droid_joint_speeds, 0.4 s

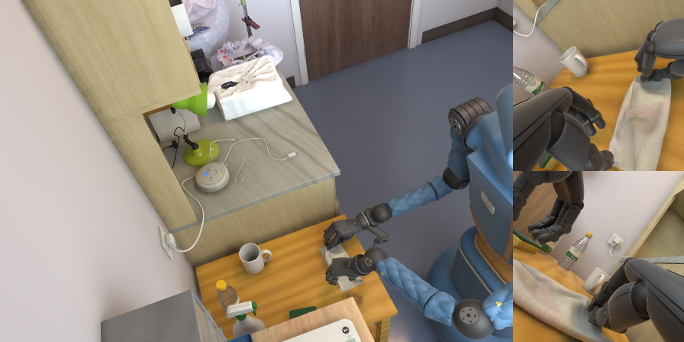R joints 8 5 0 95 -15 -3 20, 613 -263 529, 71 0 -71, 71 0 71, 0, tips 16 40 124, 24 48 124, 6 50 126, -13 48 121. L joints 81 1 -91 70 38 -51 47, 625 -112 567, 0 0 -100, -82 57 0, 32, tips 17 -22 123, 26 -71 125, 6 -71 125, -15 -71 121. Torso joints 133. Camera 857 520 1914, -5 -67 -74, -94 28 -19

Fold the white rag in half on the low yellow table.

[-0.11, 0.00, 0.02, 0.09, 0.00, 0.02, 0.00, 1.00, 0.000, 0.000, 0.000, 0.000, 0.000, 0.000, 0.000, 0.000, 0.000, 0.000, 0.000, 0.000, 0.00, 0.00, 0.00, 0.00, 0.00, 0.00, 0.00, 0.67, 0.000, 0.000, 0.000, 0.000, 0.000, 0.000, 0.000, 0.000, 0.000, 0.000, 0.000, 0.000, 0.000]
